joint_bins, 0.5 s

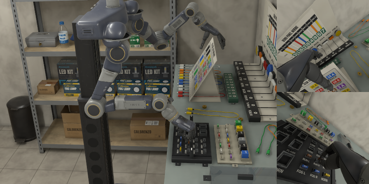R joints -9 -20 10 112 -1 -51 8, 390 -227 47, 7 -1 -100, 99 -12 7, 0, tips 17 40 124, 18 54 126, 6 45 63, -11 43 56, -22 42 51. L joints 56 58 -49 105 46 -98 19, 510 302 323, 0 0 -100, -100 0 0, 96, tips 15 12 123, 21 -106 124, 4 -106 125, -13 -107 122, -28 -104 102. Torso joints 730. Base. Camera 406 -1758 1035, -14 89 -43, 99 13 -5

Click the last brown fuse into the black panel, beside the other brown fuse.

126 127 134 124 140 134 114 0 128 128 128 128 128 128 128 128 128 128 128 128 128 128 128 128 128 128 128 128 128 128 255 128 128 128 128 128 128 128 128 128 128 128 128 128 128 128 128 128 128 128
